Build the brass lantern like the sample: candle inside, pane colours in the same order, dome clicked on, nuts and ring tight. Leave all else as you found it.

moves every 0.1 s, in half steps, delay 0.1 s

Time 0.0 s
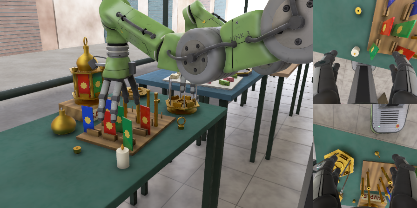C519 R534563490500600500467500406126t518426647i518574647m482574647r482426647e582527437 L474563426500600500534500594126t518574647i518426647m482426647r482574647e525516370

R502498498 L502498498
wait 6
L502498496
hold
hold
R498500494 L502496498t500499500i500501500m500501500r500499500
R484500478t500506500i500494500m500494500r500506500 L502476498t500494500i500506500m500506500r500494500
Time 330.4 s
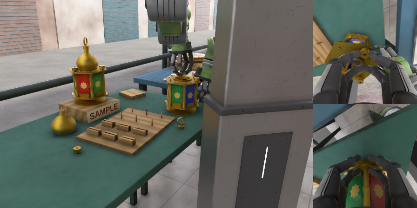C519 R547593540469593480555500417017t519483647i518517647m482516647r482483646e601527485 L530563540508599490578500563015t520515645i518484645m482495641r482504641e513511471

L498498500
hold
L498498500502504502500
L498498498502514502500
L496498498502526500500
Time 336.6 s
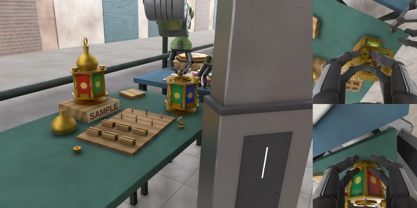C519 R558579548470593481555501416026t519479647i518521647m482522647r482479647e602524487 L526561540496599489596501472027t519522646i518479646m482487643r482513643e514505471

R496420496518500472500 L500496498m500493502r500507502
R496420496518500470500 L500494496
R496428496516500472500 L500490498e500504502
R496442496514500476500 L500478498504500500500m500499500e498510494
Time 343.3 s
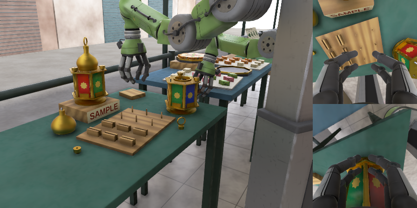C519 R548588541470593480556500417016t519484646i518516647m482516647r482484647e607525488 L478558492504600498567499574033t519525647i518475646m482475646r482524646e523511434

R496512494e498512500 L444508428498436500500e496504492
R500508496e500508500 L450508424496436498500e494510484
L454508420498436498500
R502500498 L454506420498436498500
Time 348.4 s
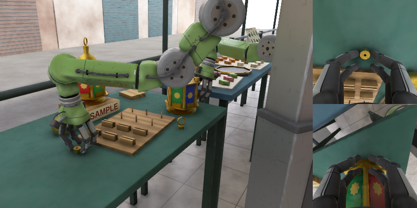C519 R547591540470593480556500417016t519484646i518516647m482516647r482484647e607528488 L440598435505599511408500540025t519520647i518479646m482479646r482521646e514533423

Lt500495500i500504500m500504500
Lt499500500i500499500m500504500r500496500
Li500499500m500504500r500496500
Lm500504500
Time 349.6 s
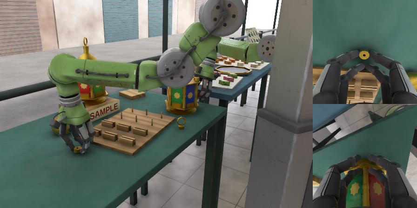C519 R547591540470593480556500417016t519484646i518516647m482516647r482484647e607528488 L440598435505599511409500540022t518517647i518479646m482493647r482508646e514533423

Lt500494498i500507498m500506497r500494497
Lt500497500i500502500m500503500r500497500
Lt500498499m500503499r500498499
Lt500495498i500506498m500507497r500493497
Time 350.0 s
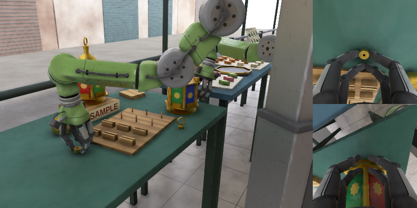C519 R547591540470593480556500417016t519484646i518516647m482516647r482484647e607528488 L440598435505599511409500540019t518515647i518480646m482494647r482507646e514533423

Lt500492497i500512496m500512494r500488494
Lm500512494
Li500512496
hold
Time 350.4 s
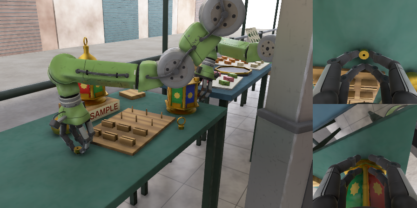C519 R547591540470593480556500417016t519484646i518516647m482516647r482484647e607528488 L440598435505599511409500540018t518514646i518481646m482495646r482506646e514533423

hold
R504504500 Lt500492497
R504510500
R502516498
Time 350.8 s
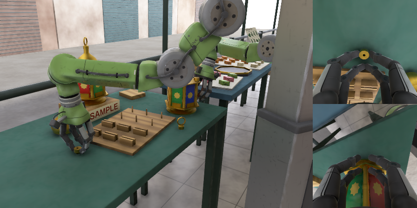C519 R547592540470593480556500417016t519484646i518516647m482516647r482484647e607528488 L440598435505599511409500540017t518515646i518481646m482495646r482506646e514533423

R502518498
R502520498
hold
hold
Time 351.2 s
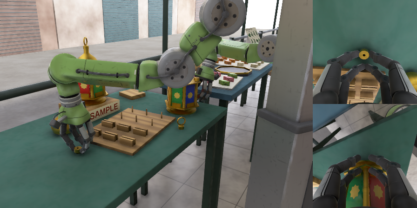C519 R547593541469593480556501417016t519484646i518516647m482517646r482484646e607528488 L440598434505599511408500540017t518515646i518481646m482495646r482506646e514533423

Rr500499500
hold
R504520496m500498502 L500484502t500487495i500519493m500519490r500481491
R504518496 L502460500t500481491i500528487m500527483r500473484
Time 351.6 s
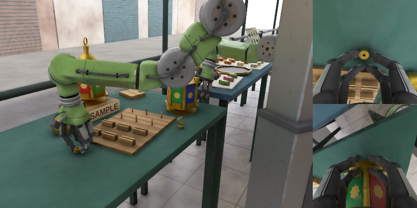C519 R547593541469593479556500417016t519484646i518516647m482518645r482484646e607528488 L440598434505599511409500540017t518515646i518481646m482495646r482506646e514533423

R504516496r500499501 L502434502t500481491m500528483
R502514498r500499501 L500412502498496500500t500480490i500528486r500473483
R502512498 L498398502498480500500i500528487m500528483
L494392504500456500500
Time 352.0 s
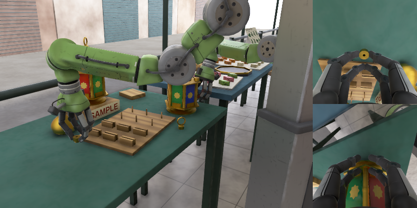C519 R547593540469593479556500417016t519484646i518516647m482516646r482483646e607529488 L440586434504599511408500539016t518514646i518482646m482496646r482505646e514530423

Rm500500502 L492390506500438498500
L494390510500432498500
Re500518496 L502406530500432498500e498454506
Rm500500502r500500501 L516432560500430498500e510464512
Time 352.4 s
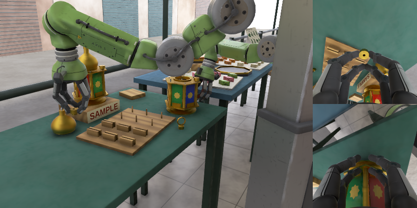C519 R547593540469593479556500417016t519484646i518516647m482516646r482483647e607528488 L439563435499599512400499501016t518514646i518482646m482496646r482505646e512524424

L526460584500430498500e520480516
Re500506496 L532484594500432500500e522496516
L534498596502432498500
Rm500500502 L534502596502432498500
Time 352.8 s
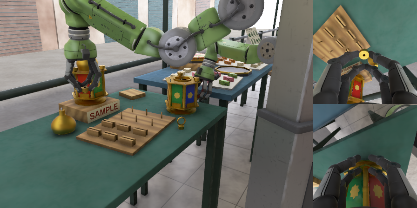C519 R547593541469593479556500417016t519484646i518516647m482516647r482483647e607530488 L443553451494599510412499452016t518514646i518482646m482496646r482505646e516519427

L536502594500430500500e508512520
L542504592500430500500e510506520
Rm500501502 L550502586502432500500e510500520
L558500582502432498500e510500520
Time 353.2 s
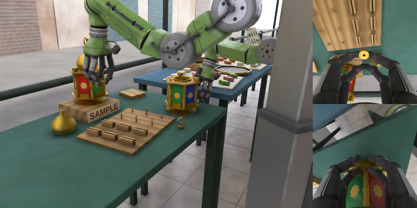C519 R547593541469593479556500417016t519484646i518516647m482516647r482483647e607531488 L451554471489599505446499416016t518514646i518482646m482496646r482505646e518522431

R502512498r500500499 L566500576502430498500e510494518
Re500502496 L572500572502430500500e516486516
Rm500501501e500506496 L578500564502430500500e518480512
Re502508496 L586500558502432498500e518480512
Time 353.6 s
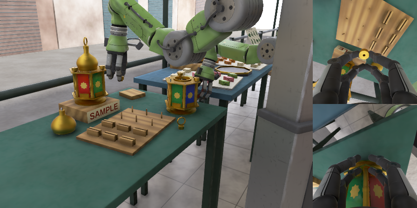C519 R547593541469593479556500417016t519484646i518516647m482516647r482484647e607530488 L464554487487599500494499400016t518514646i518482646m482496646r482505646e521521435

Re502508496 L592500552500432498500e516478512
Re502508496 L596500550500430498500e516476514
R502512496e502508496 L596500548502430498500e514476516
Re502508494 L596500548502432500500e514478522
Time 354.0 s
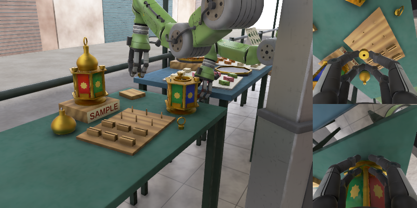C519 R547593541469593479556500417016t519484646i518516647m482517647r482484646e607531488 L483554499489599494543499410016t518514646i518482646m482496646r482505646e524516438

Re502508494 L594500546500436500500e512484528
Rm500502502 L586498544500444498500e510492532
Re498490500 L572500540502460498500e508500530
R500512496 L558504534
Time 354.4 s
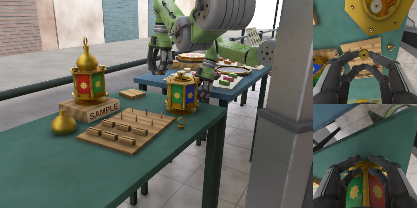C519 R547593541469593479556500417016t519484646i518516647m482516646r482484646e607532488 L503554509492599489578500438016t518514646i518482646m482496646r482505646e527512444

L542512522
R500512496 L522518512
L508520504
Rm500502502 L500516500
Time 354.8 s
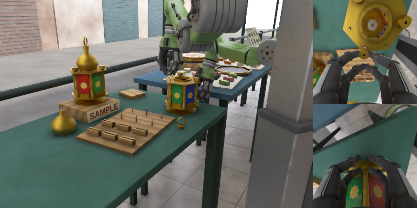C519 R547593541469593479556500417016t519484646i518516647m482516646r482484646e607532488 L513556515493599490583500444016t518514646i518482646m482496646r482505646e528514448

L498508500
hold
hold
hold
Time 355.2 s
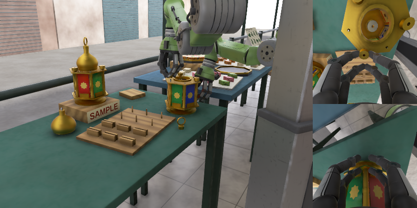C519 R547593541469593479556500417016t519484646i518516647m482516646r482484646e607532488 L513559515493599490583500444016t518514646i518482646m482496646r482505646e528516448

hold
hold
L498502498
Rm500503502 L496502498
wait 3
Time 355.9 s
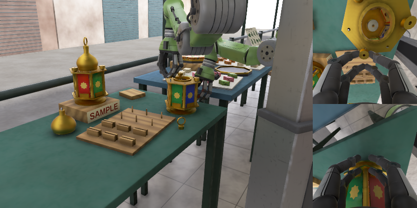C519 R547593541469593479556500417016t519484646i518516647m482517646r482484646e607532488 L512559515493599490583500444016t518514646i518482646m482496646r482505646e528516448

hold
hold
Rm500502503
hold
hold
hold
Rm500503502
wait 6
L502502498
L504504498
L502508498
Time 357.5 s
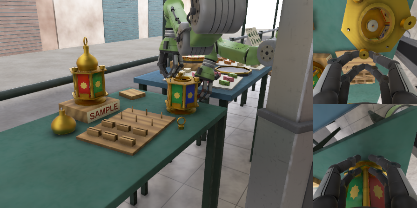C519 R547593541469593479556500417016t519484646i518516647m482517647r482484646e607532488 L513559515493599490583500444016t518514646i518482646m482496646r482505646e528517448

L500510500
L498512500
L498514498
L498498498
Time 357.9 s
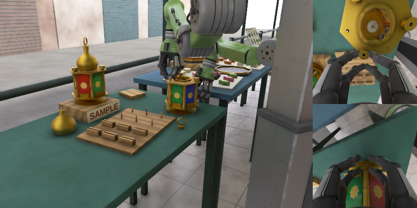C519 R547593541469593479556500417016t519484646i518516647m482516647r482484646e607532488 L513561515493599490583500444016t518513646i518482646m482496646r482505646e529518448

hold
hold
hold
Rm500503502
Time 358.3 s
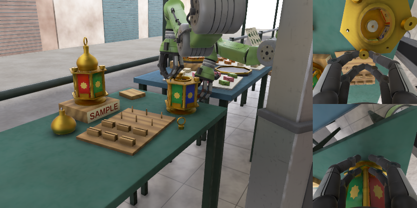C519 R547593541469593479556500417016t519484646i518516647m482517647r482484646e607532488 L513560515493599490583500444016t518513646i518481646m482496646r482505646e529518448

hold
L500498498t500481491i500529486
L500496498
L498494498
L498494498
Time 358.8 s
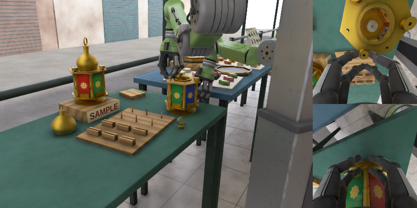C519 R547593541469593479556500417016t519484646i518516647m482517646r482484646e607532488 L513560515493599490583500444016t518514646i518482646m482496646r482505646e529517447

hold
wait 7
L500500498
L500504498
L500508498
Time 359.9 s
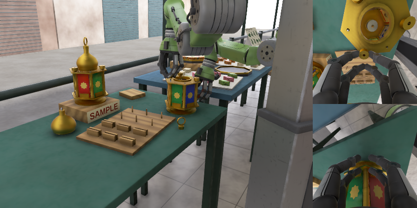C519 R547593541469593479556500417016t519484646i518516647m482517646r482484646e607532488 L513559515493599490583500444016t518514646i518482646m482496646r482505646e529517447

L498510500
L500512500
L500512500
L500510498
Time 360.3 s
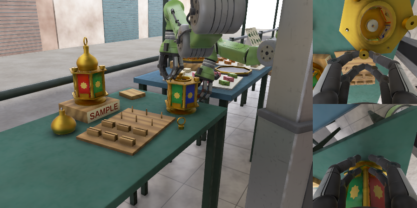C519 R547593541469593479556500417016t519484646i518516647m482517646r482484646e607532488 L513561515493599490583500444016t518514646i518482646m482496646r482505646e529518447

L500506500
hold
L500500500
hold
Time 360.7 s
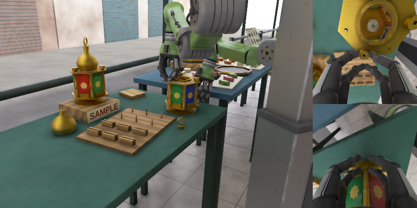C519 R547593541469593479556500417016t519484646i518516647m482516646r482484646e607532488 L513563515493599490583500444016t518514646i518482646m482496646r482505646e529519447

L500500500
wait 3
R500514496 L498500502500528500500
L494500504500560500500
Rm500503503 L492500508500588500500
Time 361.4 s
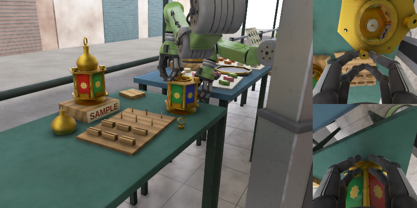C519 R547593541469593479556500417016t519484646i518516647m482517646r482484646e607532488 L512563515492599490579500438016t518514646i518482646m482496646r482505646e529519447

L492500512500608500500
L494500514500616498500
L496500514502618498500
Re502506494 L500500514502618500500e502490482
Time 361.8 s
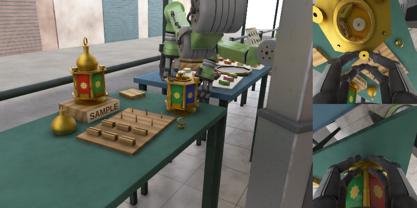C519 R547593541469593479556500417016t519484646i518516647m482517647r482484646e607532488 L510563517488599497518500402016t518514646i518482646m482496646r482505646e529519445

L504500514502618500500
R500512494 L508500514500618500500
L510500512500618500500
L512500508502618500500
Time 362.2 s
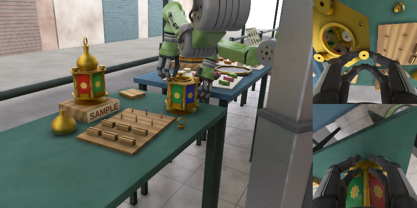C519 R547593541469593479556500417016t519484646i518516647m482517647r482484646e607532488 L511563521491599507437500422016t518514646i518482646m482496646r482505646e529517442

L514500506502618498500
L516500502500618498500
Rm500503502e502506494 L516500500500618500500e498476500
L516500496502616500500
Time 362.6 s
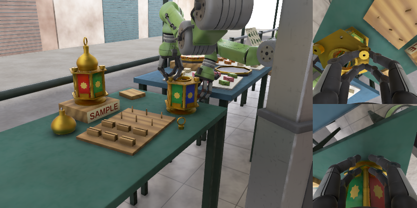C519 R547593541469593479556500417016t519484646i518516647m482517647r482484646e607532488 L514563523500599512400500498016t518514646i518482646m482496646r482505646e529515441

L514500492502616498500
L512500490500618498500e496490512
L510500488500618500500e496496514
L508500486500618500500e498494514
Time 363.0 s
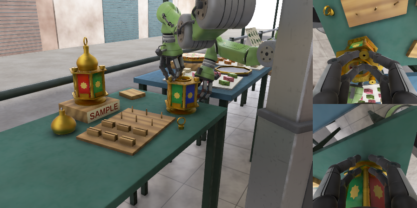C519 R547593541469593479556500417016t519484646i518516647m482517647r482484646e607533488 L517563522509599508433501574016t518514646i518482646m482496646r482505646e528511442

L504500484502616500500e498494512
L502500484502616500500e498492512
Re500502496 L498500484500618500500e500488512
Rm500503502 L494500484500618500500e500490512
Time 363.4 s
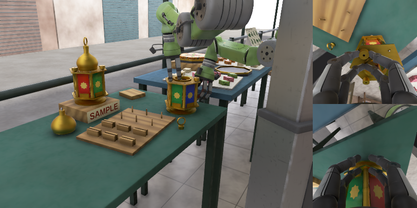C519 R547593541469593479556500417016t519484646i518516647m482516647r482484646e607532488 L519563518512599499512500599016t518514646i518482646m482496646r482505646e528510444

Re500506496 L492500486500618500500e500492510
L490500488500618500500e502496508
R500512496 L488500490500614498500e502496504
L488500494500598498500
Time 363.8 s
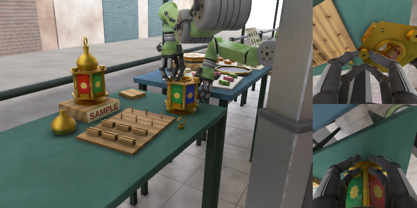C519 R547593541469593479556500417016t519484646i518516647m482516646r482484646e607533488 L517563515506599489583501555016t518514646i518482646m482496646r482505646e528508446

L490500496500576500500e502498500
L494500498502544500500
R500514496
L500500500500502500500
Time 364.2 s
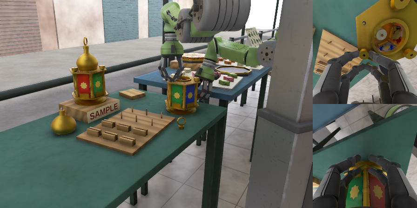C519 R547593541469593479556500417016t519484646i518516647m482516646r482484646e607533488 L515563514500599488600500503016t518514646i518482646m482496646r482505646e528507446

hold
R500512494 Lt500486494i500522490m500522488r500479488
Lt500495499i500508498m500508497r500492497
L500498500t500501500i500499500m500499500r500501500
Lt500501500i500499500r500501500
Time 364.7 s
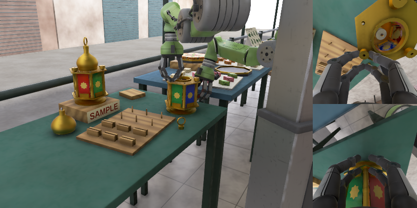C519 R547593541469593479556500417016t519484646i518516647m482517646r482484646e607533488 L515563514500599488600500502017t518514646i518481646m482495646r482506646e528507446

L500498500t500502499i500499499m500499499r500501499
L498496500t500502499i500499499m500498499r500502499
Lt500506500i500495500m500493500r500507500
L496496498t500508500i500491500m500485500r500514500
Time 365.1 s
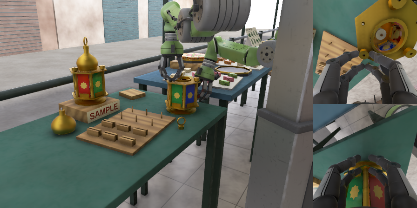C519 R547593541469593479556500417016t519484646i518516647m482517646r482484646e607533488 L515562514500599488600500502022t518517646i518479646m482493646r482508646e528507446

L498496498500496500500t500506501i500493501m500486501r500513501
L502496498500472500500t500502500i500498500
Rm500503503 L506498500500444500500i500502500m500495500
L508500504500416500500i500504500r500502500
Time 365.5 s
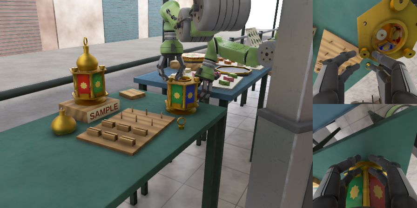C519 R547593541469593479556500417016t519484646i518516647m482517646r482484646e607533488 L515561514501599488599500510036t518524647i518472646m482479647r482521646e528507446

L512500506500398500500i500504500
L512500508500388500500
L510500510500386500500
Rm500504502 L506500512498388500500
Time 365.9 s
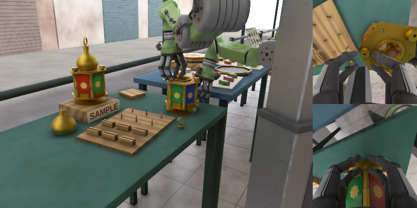C519 R547593541469593479556500417016t519484646i518516647m482516647r482484646e607533488 L518561516508599492569500572031t518523646i518476646m482477646r482523646e528512446

L504500512498388500500
L500500514500386500500
L498500514500386500500
L494500512500386500500
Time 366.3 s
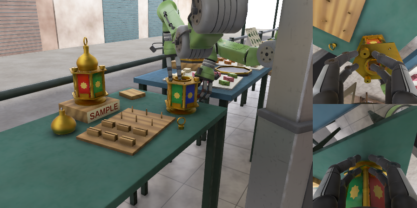C519 R547593541469593479556500417016t519484646i518516647m482517646r482484646e607533488 L519561519512599500493500600031t518523646i518476646m482477646r482523646e527520446

L492500512500386500500
L490500510500386500500
L488500508498386500500
L484500506498386500500
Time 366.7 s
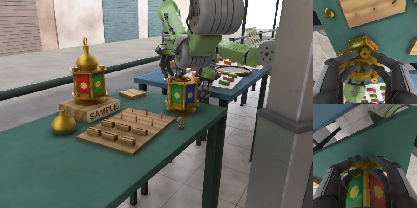C519 R547593541469593479556500417016t519484646i518516647m482517646r482484646e607533488 L517561522507599509422500562031t518523646i518476646m482477646r482523646e528526445

L484500502500386500500
L486500498500388500500
L486500496500386500500
L486500494500386500500
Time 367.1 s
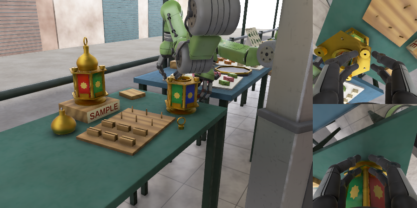C519 R547593541469593479556500417016t519484646i518516647m482517646r482484646e607533488 L514561522498599512401500484031t518523646i518476646m482477646r482523646e528530446

Re500504496 L486500490500386500500e502492504
Re500506496 L490500488498388500500e502478500
Re500506496 L492500486498388500500e502470500
Rm500503503e500506496 L494500486500386500500e502470500
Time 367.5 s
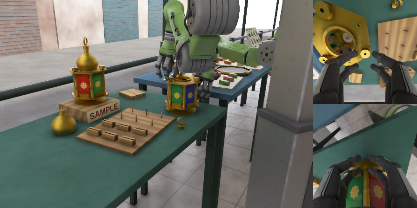C519 R547593541469593479556500417016t519484646i518516647m482517646r482484646e607533488 L511561521490599506446500416031t518523646i518476646m482477646r482523646e529529446

L496500484500386500500
L502502484500386500500
R500514496m500504503 L504500486500390500500
L504500488500406500500
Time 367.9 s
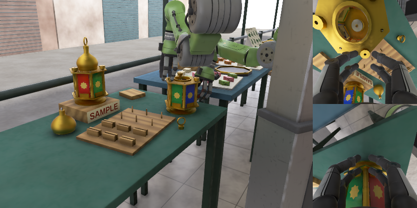C519 R547593541469593479556500417016t519484646i518516647m482516647r482484646e607534488 L511562517488599497526500403031t518523646i518476646m482477646r482523646e529525447

R500512496 L504500490500426500500
L502502494500458500500
L500500498500486500500
hold
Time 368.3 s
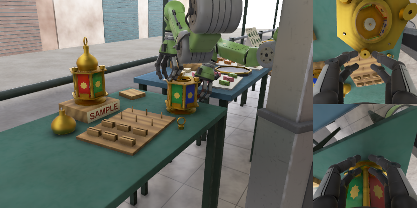C519 R547593541469593479556500417016t519484646i518516647m482517647r482484646e607534488 L512562515491599491572500431031t518523646i518476646m482477646r482523646e528523448

hold
Lt500498500i500502500m500502500r500498500
L500502500t500496500i500504500m500505500r500495500
Re502504496 Lt500496500e500492498
Rm500503502 L498502500500504500500t500496500i500504500m500505500r500495500
